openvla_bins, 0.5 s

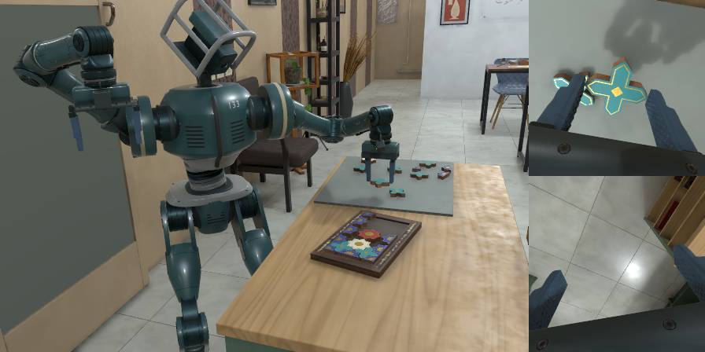R -335 -75 983, 5 94 32, 95 -15 28, 110. L 379 8 1486, 7 94 32, -89 -8 44, 63. Base. Camera 1384, -5 -94 -32

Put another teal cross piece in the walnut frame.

128 128 128 128 128 128 255 87 154 45 129 138 132 124 128 128 128
